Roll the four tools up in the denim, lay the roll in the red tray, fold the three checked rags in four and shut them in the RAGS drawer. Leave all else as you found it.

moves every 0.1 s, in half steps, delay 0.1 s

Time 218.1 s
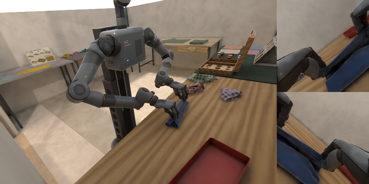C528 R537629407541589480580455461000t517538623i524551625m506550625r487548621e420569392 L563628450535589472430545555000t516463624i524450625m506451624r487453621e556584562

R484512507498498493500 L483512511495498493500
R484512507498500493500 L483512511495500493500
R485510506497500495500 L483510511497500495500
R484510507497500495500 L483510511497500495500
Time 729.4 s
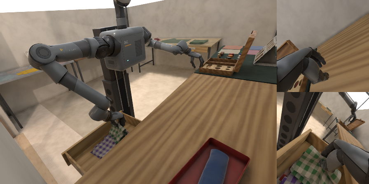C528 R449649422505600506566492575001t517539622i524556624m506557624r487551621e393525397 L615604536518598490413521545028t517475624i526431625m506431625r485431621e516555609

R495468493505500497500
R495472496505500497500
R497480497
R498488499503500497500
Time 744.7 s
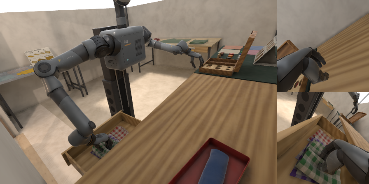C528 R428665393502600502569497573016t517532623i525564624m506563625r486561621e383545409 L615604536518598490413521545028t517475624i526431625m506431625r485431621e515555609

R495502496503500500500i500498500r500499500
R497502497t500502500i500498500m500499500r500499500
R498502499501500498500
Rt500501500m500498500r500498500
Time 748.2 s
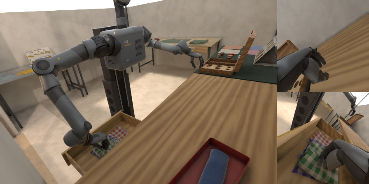C528 R426661391503600504568495573000t517542622i524557624m506555624r487551621e382543409 L615604536518598490413521545028t517475624i526431625m506431625r485431621e515555609

R498496499
hold
hold
R500500500
R497496497
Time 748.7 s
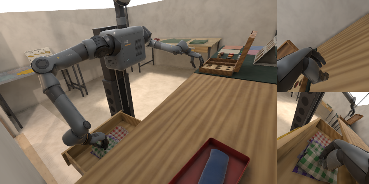C528 R426660391503600504568495573000t517542622i524557624m506555624r487551621e382541409 L615604536518598490413521545028t517475624i526431625m506431625r485431621e515555609

R495492493
R494488492
R492486488499500502500
R489488488e502480494
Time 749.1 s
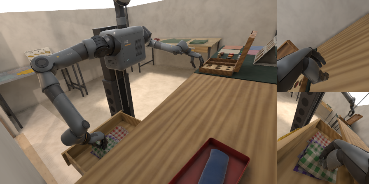C528 R425658390503600504569495573000t517542622i524557624m506555624r487551621e382539409 L615604536518598490413521545028t517475624i526431625m506431625r485431621e515555609

R488492487499500502500e505484491
R487498484e503496497
R486502483499500502500
R484504481
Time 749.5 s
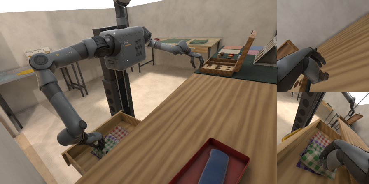C528 R422656387502600503569496573000t517542622i524557624m506555624r487551621e382537408 L615604536518598490413521545028t517475624i526431625m506431625r485431621e515555609

R486506483499500502500
R486508483
R486508483499500502500
R487510484499500502500
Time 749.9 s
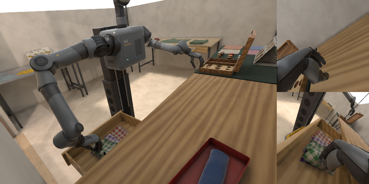C528 R419656383501600502569498573000t517542622i524557624m506555624r487551621e382539408 L615604536518598490413521545028t517475624i526431625m506431625r485431621e515555609

R489516485497500503500
R490518487
R490518487
R491520489497500500500
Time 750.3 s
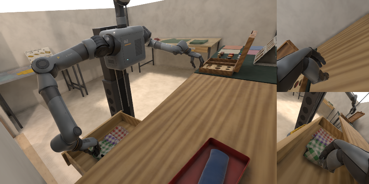C528 R416659379500600501569499573000t517542622i524557624m506555624r487551621e383542408 L615604536518598490413521545028t517475624i526431625m506431625r485431621e515555609

R492522491
R495518493
R497514497
R497508497
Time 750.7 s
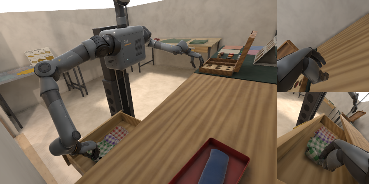C528 R415663378500600500569500573000t517542622i524557624m506555624r487551621e384546409 L615604536518598490413521545028t517475624i526431625m506431625r485431621e515555609

hold
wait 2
R500504500
R497506500
R494510500499500502500
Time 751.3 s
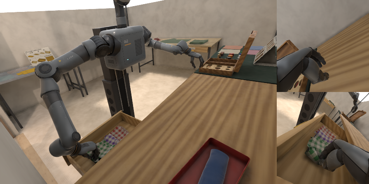C528 R415664377500600500569500573000t517542622i524557624m506555624r487551621e384547409 L615604536518598490413521545028t517475624i526431625m506431625r485431621e515555609

R493512499
R493512499499500502500
R493512499497500503500
R494512498
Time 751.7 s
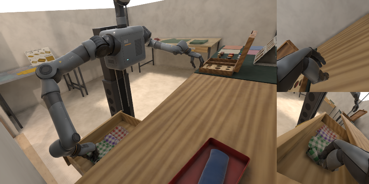C528 R413665377499600499569501573000t517542622i524557624m506555624r487551621e384549409 L615604536518598490413521545028t517475624i526431625m506431625r485431621e515555609

R496508499
hold
hold
hold
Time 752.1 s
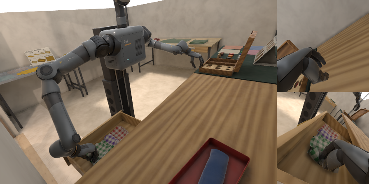C528 R412667377498600498568503573000t517542622i524557624m506555624r487551621e384549409 L615604536518598490413521545028t517475624i526431625m506431625r485431621e515555609

R500502500499500502500t501511496i499491497m500497499r500501500
R498502499t500500499i500499499m500504500r499508500
R498500499t500487501i501508500m500512500r499511500
R498498496t500482502i501512500m500514500r499514500
R498498496499500502500t500483502i501511501m500511501r499512500
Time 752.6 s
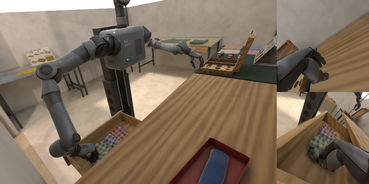C528 R412666377497600497568504573002t517540622i525558624m506559624r486558621e384549409 L615604536518598490413521545028t517475624i526431625m506431625r485431621e515555609

R500498497t499492501
R500498500r500503500
hold
hold
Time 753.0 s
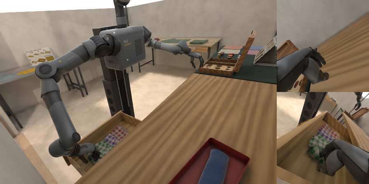C528 R412666376496600497568505573029t517524624i526569625m506569625r485569621e384548409 L615604536518598490413521545028t517475624i526431625m506431625r485431621e515555609

R498502499
hold
Rm500499500
hold
R500496500
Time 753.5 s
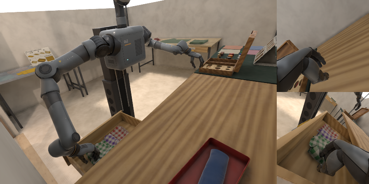C528 R411665376496600497568505573028t516524624i526569625m506569625r485569621e384548409 L615604536518598490413521545028t517475624i526431625m506431625r485431621e515555609

R502490501
R500482500e498472493
R500478500
R502474501
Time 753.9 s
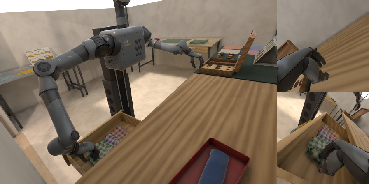C528 R412662376496600497568505573028t516524624i526569625m506569625r485569621e383545408 L615604536518598490413521545028t517475624i526431625m506431625r485431621e515555609

R503472503
R502470504
R502468504
R503464505501500498500
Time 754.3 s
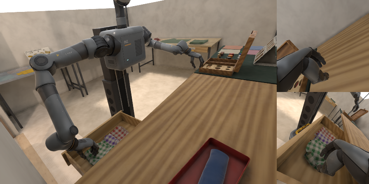C528 R412656377496600497568505573028t516524624i526569625m506569625r485569621e383538408 L615604536518598490413521545028t517475624i526431625m506431625r485431621e515555609

R505464510503502497500
R506462515503504497500e503454497
R509462518504504495500e503454500
R508468515505502497500e499470504
